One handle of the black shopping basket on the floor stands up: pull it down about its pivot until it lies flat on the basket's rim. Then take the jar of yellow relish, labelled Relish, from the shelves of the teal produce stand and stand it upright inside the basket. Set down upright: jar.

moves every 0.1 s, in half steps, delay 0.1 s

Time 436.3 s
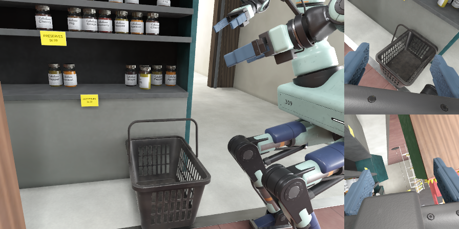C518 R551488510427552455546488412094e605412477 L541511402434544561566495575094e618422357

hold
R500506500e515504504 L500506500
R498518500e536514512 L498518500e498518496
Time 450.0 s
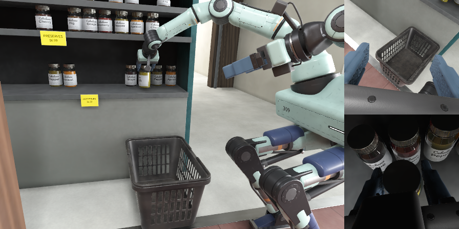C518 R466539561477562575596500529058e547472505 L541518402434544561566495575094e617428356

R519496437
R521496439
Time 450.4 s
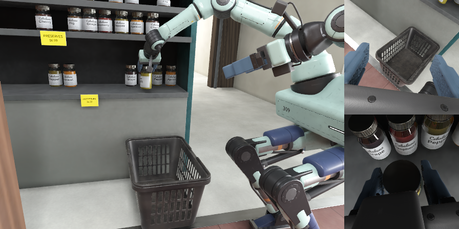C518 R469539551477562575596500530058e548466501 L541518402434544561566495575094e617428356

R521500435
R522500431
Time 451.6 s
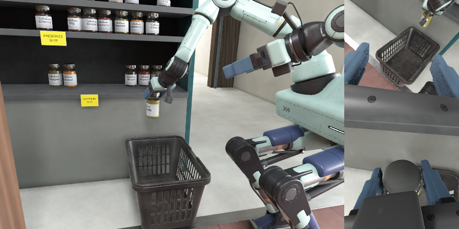C518 R481564509455562565582500557058e545466491 L541518402434544561566495575094e617428356

R515602438500474500500
R516606446500476500500
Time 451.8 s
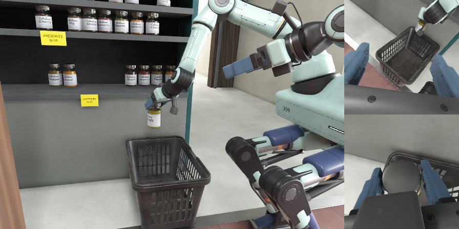C518 R482574503449562560576500565058e542472488 L541518402434544561566495575094e617428356

R512610450500480500500
R509610459500484500500e482600482
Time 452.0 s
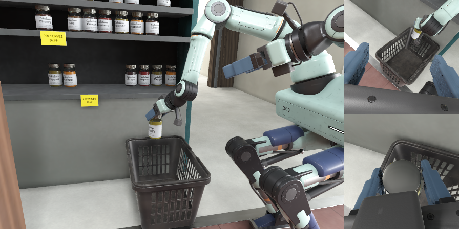C518 R484584497445562555571500571058e539480486 L541518402434544561566495575094e617428356

R508614465500488500500
R509616473500490500500
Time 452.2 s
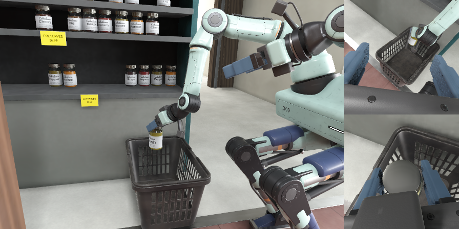C518 R484595493442562552566500575058e537489484 L541518402434544561566495575094e617428356

R507616477500492500500
R506616481500494498500
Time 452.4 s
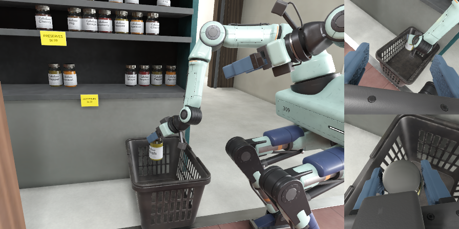C518 R485607490440562550564500577058e536500482 L541518402434544561566495575094e617428356

R504618481500496498500
R504618483500496500500
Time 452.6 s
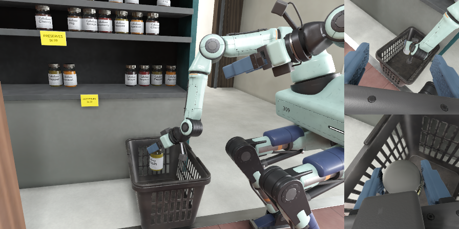C518 R486618488439562549562500578058e537511479 L541518402434544561566495575094e617428356

R506618483500494500500
R504614483
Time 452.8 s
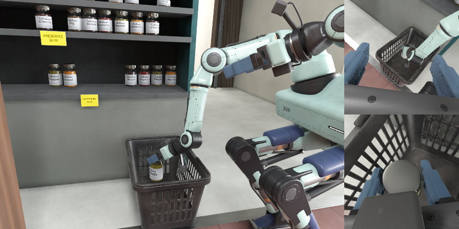C518 R486630486438562548561499579058e540523476 L541518402434544561566495575094e617428356

R504608485498496500500
R503594490
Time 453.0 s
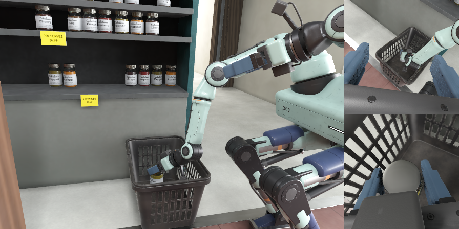C518 R486641485437562547560499580058e545534473 L541518402434544561566495575094e617428356

R502570496500498500500
R500546498
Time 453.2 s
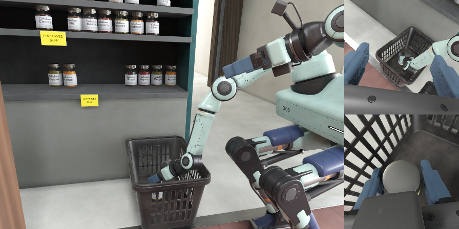C518 R487651483437562546559500581058e552546471 L541518402434544561566495575094e617428356

R498522502
hold
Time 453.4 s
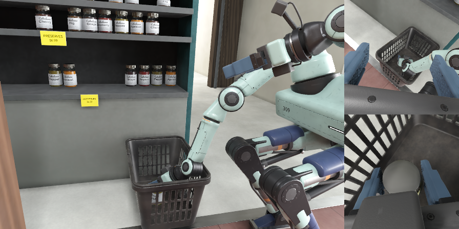C518 R487656483437562546558500581058e558554468 L541518402434544561566495575094e617428356

hold
hold
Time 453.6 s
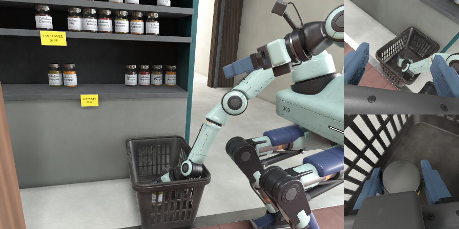C518 R487657483437563546558500581058e560555468 L541518402434544561566495575094e617428356

R500502500500500500530
hold
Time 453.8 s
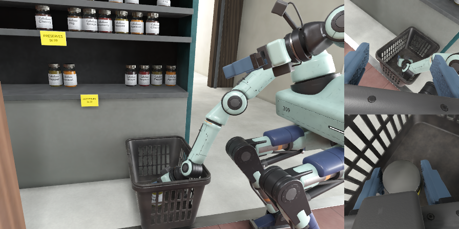C518 R487657483437563546558500581058e560555468 L541518402434544561566495575094e617428356

hold
hold
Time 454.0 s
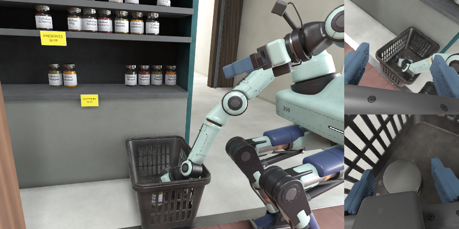C518 R487657483437563545558500581088e560556468 L541518402434544561566495575094e617428356

R500490500
R500468500
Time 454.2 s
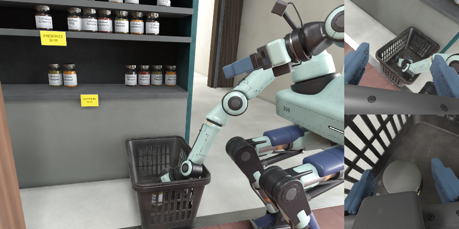C518 R487657483437563546559500581088e560556468 L541518402434544561566495575094e617428356

R498446500
R500422500
